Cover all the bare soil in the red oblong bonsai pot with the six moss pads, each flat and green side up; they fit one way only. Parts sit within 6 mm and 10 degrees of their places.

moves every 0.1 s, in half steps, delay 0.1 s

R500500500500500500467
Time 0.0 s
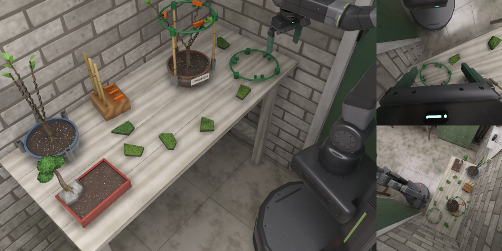C549 R583702521500600500412500452110e639629448

R494508513501502502500
R485518530503506501460
R473532553505512503460
R461546574508516504480
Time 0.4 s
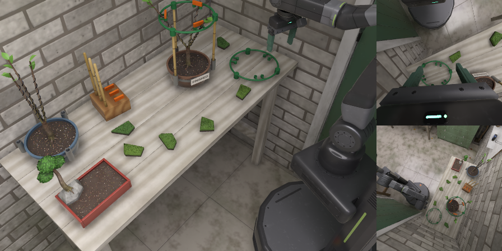C549 R579707529498600503409500458063e634629453

R453554587509516503500
R451556594509514503500
R451556596510510505500
R452556598510506505500
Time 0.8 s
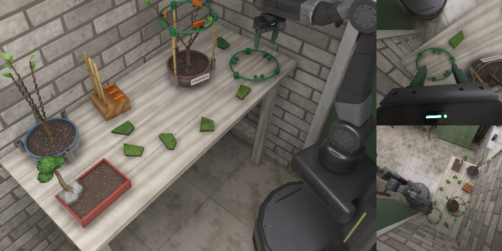C549 R569718548497600509406500466063e619632469

R452556598509504503500
R452554598509500503500
R452554598509496503500
R452552600509492503500
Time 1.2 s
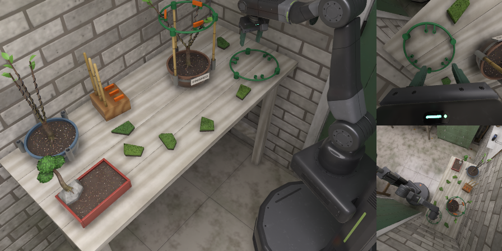C549 R557733572495599515406500466063e605641486

R452552598507490502500
R451552596505486503500
R451554596505484503500
R451552596505484503500
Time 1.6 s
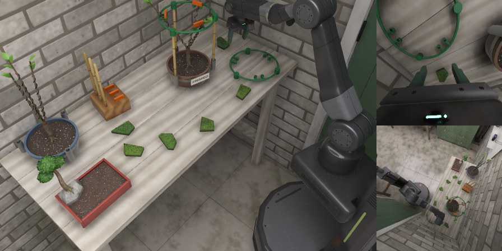C549 R548743591492598517409500458063e594655504

R452550591505482503500
R454548584503482503500
R466542564503488501500
R482534535503494501500
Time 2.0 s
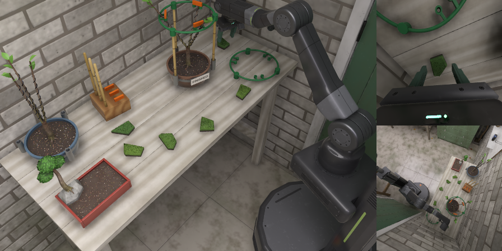C549 R538755610489598518415500448063e585673519

R492518513503496501500
R497506503
hold
hold
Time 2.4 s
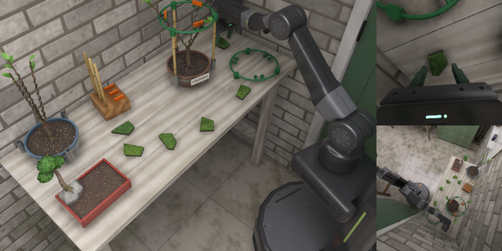C549 R537757611489598518416500446063e584676521

hold
hold
hold
R503496497
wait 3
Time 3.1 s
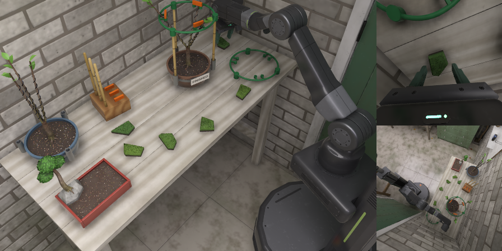C549 R537757611489598518416500446063e584675520

R502506499
R504514499
R504518499
R502520499
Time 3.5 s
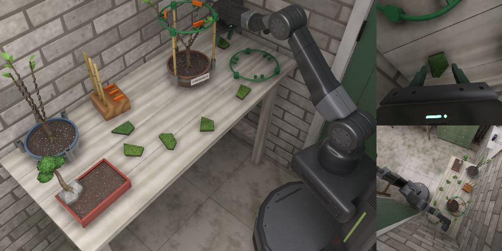C549 R537760611489598518416500446063e584676521

R501518497
R501514497
hold
R500500500
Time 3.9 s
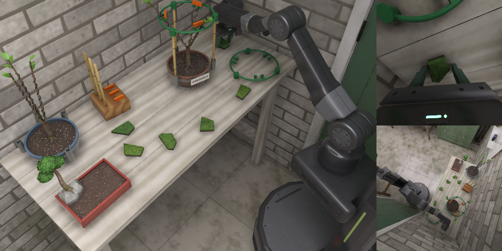C549 R537763611489598518416500446063e583677521

R500498500500500500497
hold
hold
R501498497501500502497
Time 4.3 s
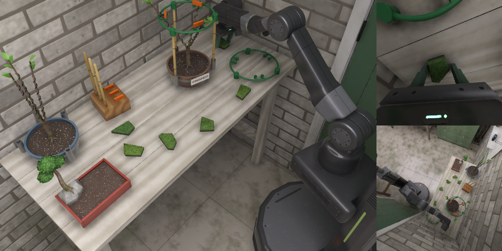C549 R537763611489598518416500446060e583677522

hold
R502498499500500500497
R502498499
R502498499500500500497
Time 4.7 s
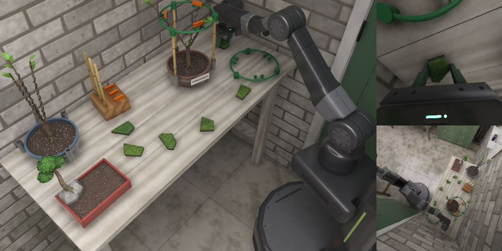C549 R537763611488598518416500446054e583677522

hold
R502498499500500500497
hold
hold
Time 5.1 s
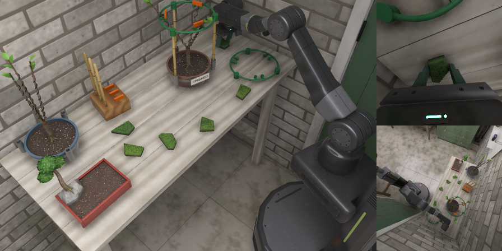C549 R537763611488598518416500446049e583677522

hold
R501498497500500500497
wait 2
R504480492
R510462480
R522460451503498501500
R533468422503498503500
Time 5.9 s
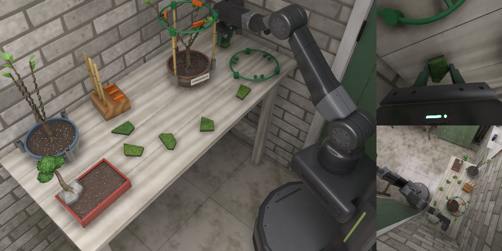C549 R539759608488598518416500446049e586670517

R539468401503496503500
R540472390503494501500
R529476383502498499500
R517480379
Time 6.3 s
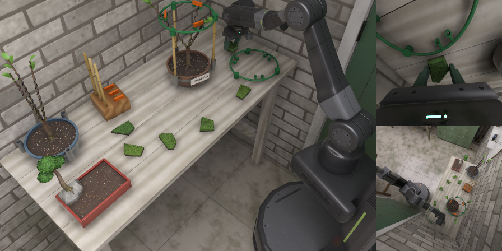C549 R547752586486597521418500443049e595651499

R502482377500504500500
R490484379497506499500
R477486379497508499500
R468488382497508499500
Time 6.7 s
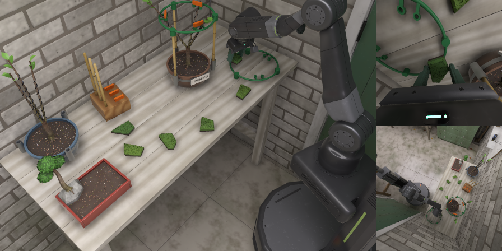C549 R545748555487597521415500447049e600641482

R457490386497508499500
R446492391497512499500
R437494396497514499500
R430500401496516499500
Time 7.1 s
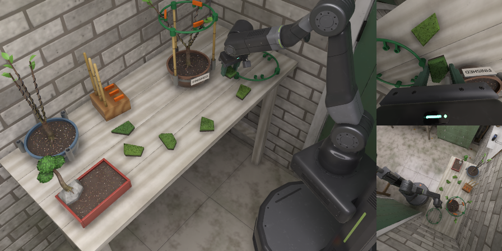C549 R533747531490597521411501455049e598638470

R420504408496514501500
R412506417498512501500
R401508429
R396514439
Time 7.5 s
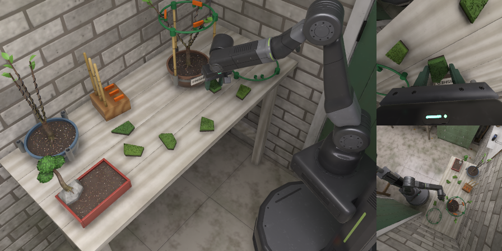C549 R516748514492597521407501463049e587643464

R394518446501494502500
R393520449501488502500
R393524449498484501500
R395528450498482501500
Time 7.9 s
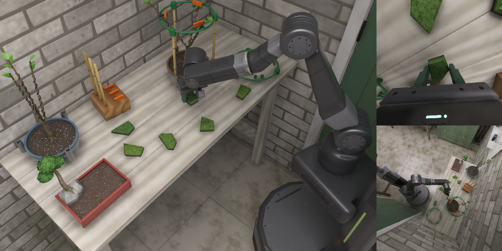C549 R492753502491597521409501458049e570653460

R405526455499480503500
R422522462499480503500
R447520473500486500500
R470520485500492500500
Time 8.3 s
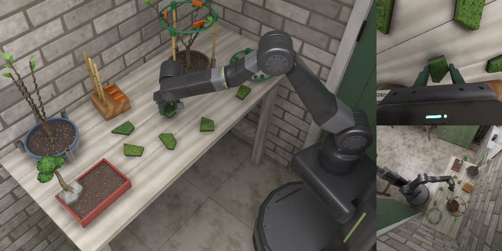C549 R472759493489598518416500445049e558664458

R487520494
R499516498501498502517
R502508499
hold
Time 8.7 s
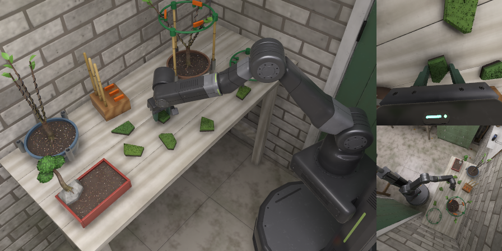C549 R469763492488598518418500443049e556666457

hold
hold
hold
hold
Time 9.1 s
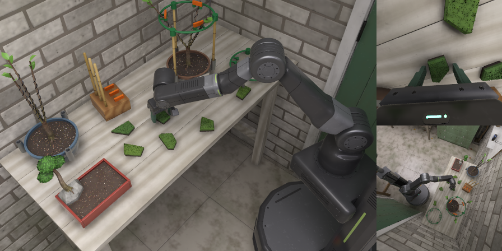C549 R469763492488598518418500443066e556666457

hold
hold
hold
R504498501
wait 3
R502478499
R502460499497500499500
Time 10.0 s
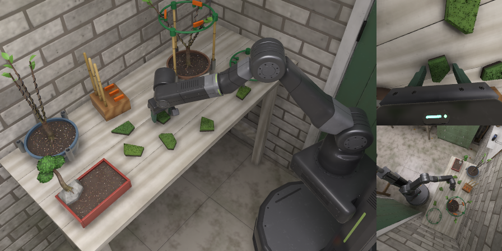C549 R469760492488598518418500443066e557666457

R504464499489500493500
R502480499481500487500
R500486500476500485500
R502486499479500486500
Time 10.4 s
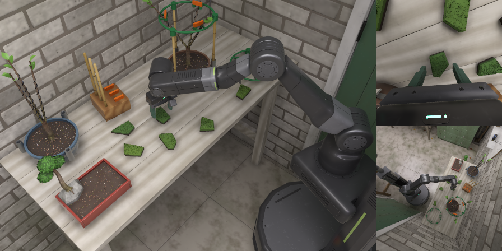C549 R469756492496600506418500443066e555668461

R504490499487500492500
hold
hold
hold
hold
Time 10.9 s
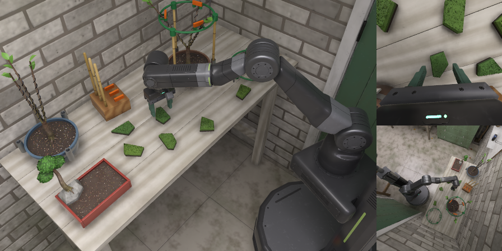C549 R469755492500600500418500443066e554670462

hold
R525496494500510500500
R553494489500520500500
R580488482500530500500
R602488477500538500500
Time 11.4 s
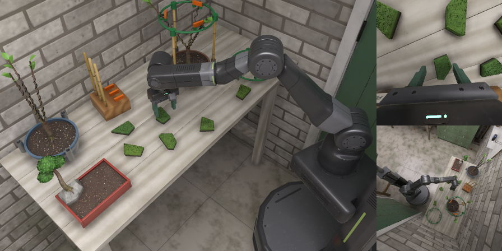C549 R479754489500600500411500455066e561661461

R614486476500544500500
R618488474500546500500
R610496477499542498500
R596506479499536498500
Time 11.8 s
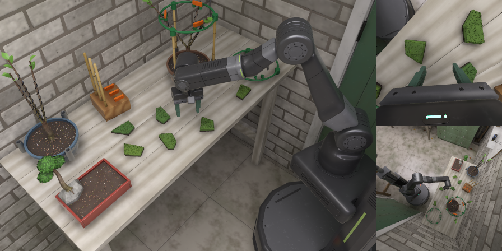C549 R501752485499600500401499484066e579646457

R565520485499526498500
R535526493500514500500
R514518498
hold
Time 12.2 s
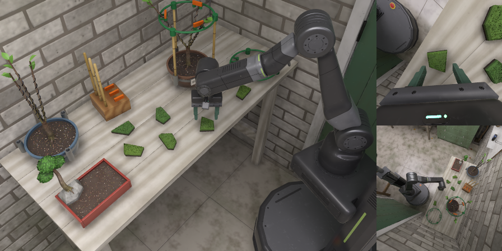C549 R514757482500600500400500500066e584643456

hold
hold
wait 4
R503516501500502500497
R504530501
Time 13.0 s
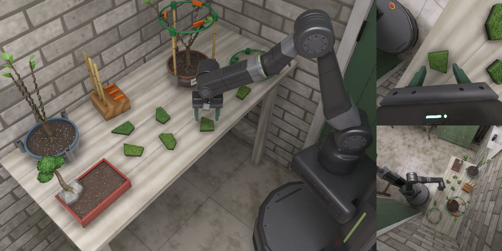C549 R514760482500600500400500501066e583644457

R504528499
R504518499500500500497
hold
hold
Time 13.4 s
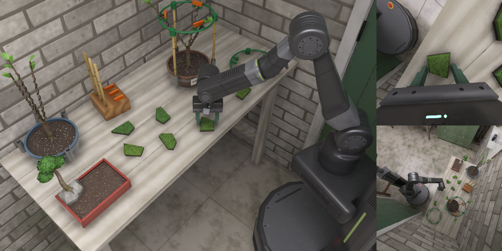C549 R514763482500600500400500501060e581645457

R502498499500500500497
hold
R500500500500500500497
hold
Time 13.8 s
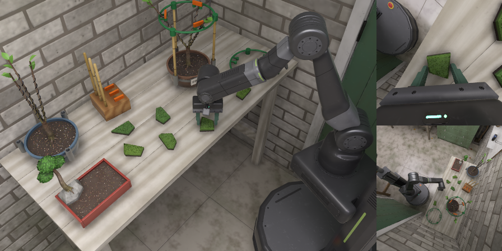C549 R514763482500600500400500501054e580645457

R503498501500500500497
hold
R502498499500500500497
hold
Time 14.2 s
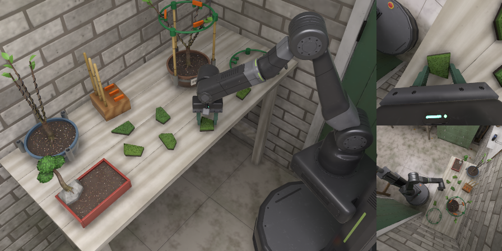C549 R514763482500600500400500501051e580645457

hold
hold
R501480496501494502497
R498464488501486502500
R491464473500470500500
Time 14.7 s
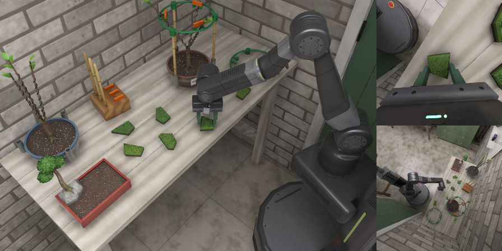C549 R513758480500600500400500493050e583644456

R485472461499454498500
R482476451500444500500
R483480449500440500500
R483484449500440500500
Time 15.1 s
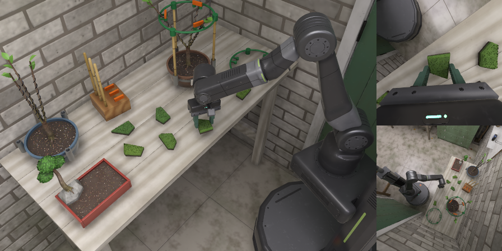C549 R509754471500600500410500457050e583643451

R481486449498440501500
R481486447498440501500
R481486447500440500500
R481486449500440500500
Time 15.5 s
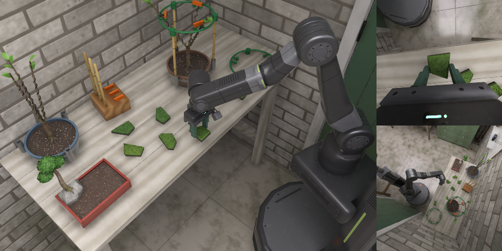C549 R505751459500600500439500421050e582644447

R481486449500440500500
R481486449500440500500
R481486449498442501500
R485486452498446501500
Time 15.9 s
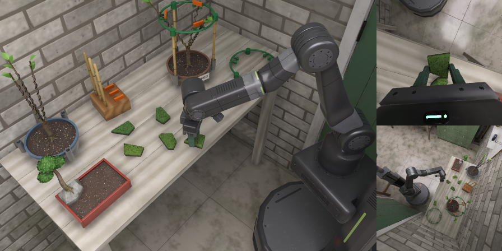C549 R500748448500600500481500402050e581645442

R486488458500452500500
R490492470500464500500
R494494481498476501500
R497496490498488501500
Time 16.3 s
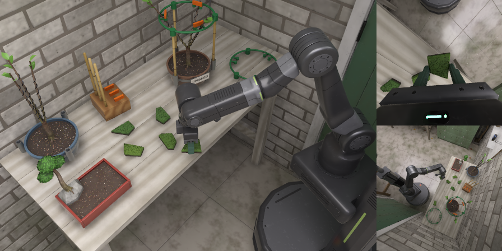C549 R497747440500600500511500401050e580646439

R499498498500496500500
hold
hold
hold
B501506500
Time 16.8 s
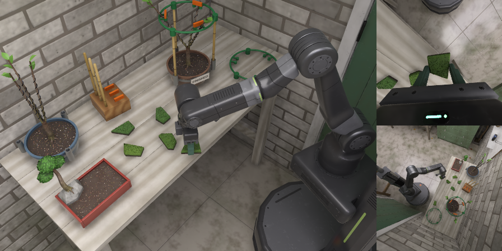C549 R497747440500600500512500401050e580646439

R502498499 B504518500
B507531499
B509541499
B511549499
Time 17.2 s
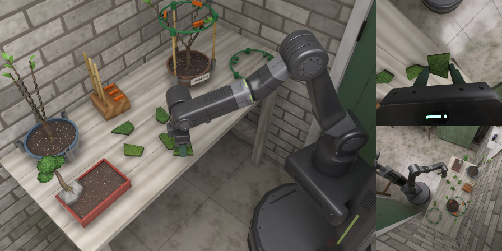C549 R483747436500600500512500401050e568646435

B512555499
B513559499
B513560499
B513559499
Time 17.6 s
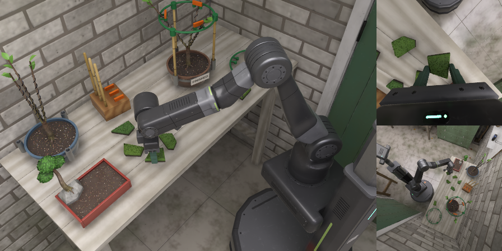C549 R460747430500600500511500401050e542646428

B512554500
B511547500
B509538499
B506528499
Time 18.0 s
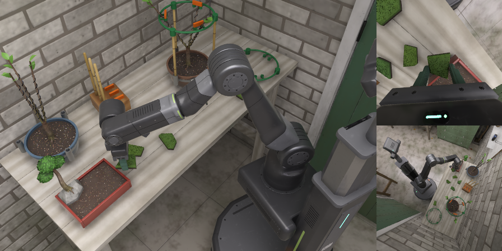C549 R438747424500600500511500401050e521646423

B503516500
hold
hold
hold
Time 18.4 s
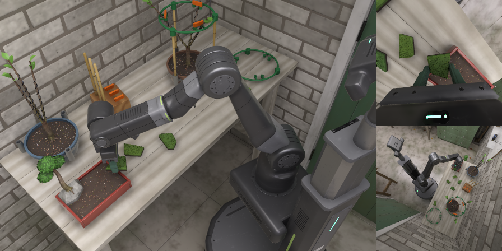C549 R435746423500600500511500401050e518646422

hold
hold
hold
hold
R497496490500488500500
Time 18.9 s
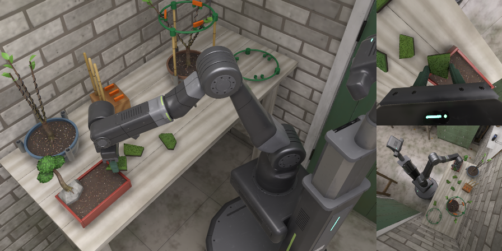C549 R435747423500600500511500401050e517646421

R493494477500474500500
R488494462500460500500
R485492452500448500500
R480492445500442500500
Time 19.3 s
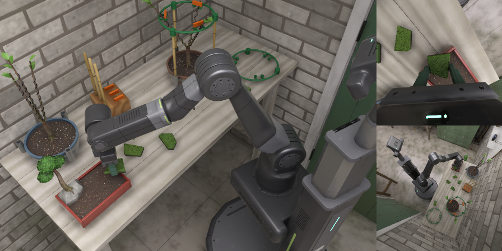C549 R432745415501600500540500408050e516648418

R480492445501440502500
R481494449498442501500
R483498455498448501500
R487506466500462500500
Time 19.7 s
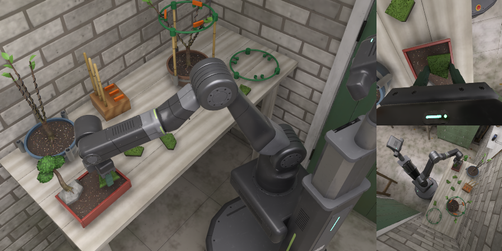C549 R427745404500600500575500434050e513651413

R493512479500476500500
R499508490
hold
hold
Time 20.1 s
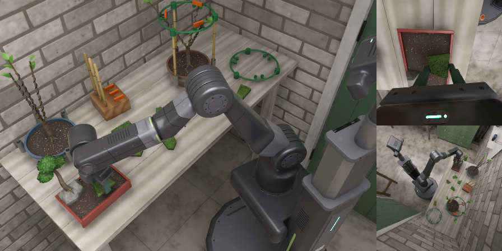C549 R426746401500600500582500442050e511652411

hold
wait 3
R503498503
hold
hold
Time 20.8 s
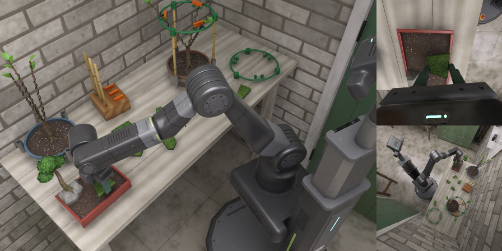C549 R426746401500600500582500442050e511652411

hold
R503516501500498500500
R503532501
R501532502500498500500
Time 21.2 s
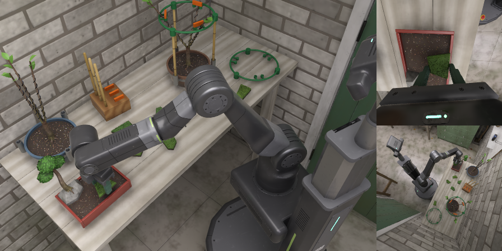C549 R426751401500600500582500443050e510653411

R501520502500498500509
R503510501
R502502499
hold
